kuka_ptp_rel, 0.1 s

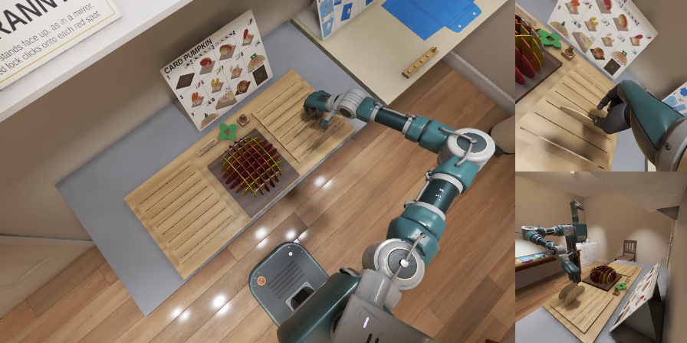R joints 85 84 -107 94 81 -32 12, 515 -451 142, 1 1 -100, 100 6 1, 5, tips 15 33 124, 16 62 126, 7 44 74, -10 41 66, -21 39 60. Torso joints 764. Base. Camera 274 37 1082, 20 -19 -96, -65 -76 1

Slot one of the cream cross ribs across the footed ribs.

PTP_REL {A1 -0.78, A2 -0.30, A3 -0.26, A4 -0.42, A5 -0.69, A6 1.07, A7 1.07}
